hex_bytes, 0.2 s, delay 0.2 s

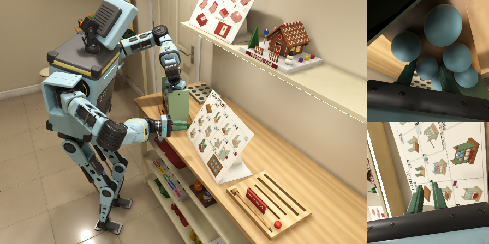R 18 835 1143, 99 4 15, -4 100 0, 20. L -16 841 1452, 19 94 30, -86 1 52, 48. Base. Camera 999, 1 58 81, 100 -1 0

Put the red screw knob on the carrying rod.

800800800800800800D3A7847FF6A88008008008F7800800800
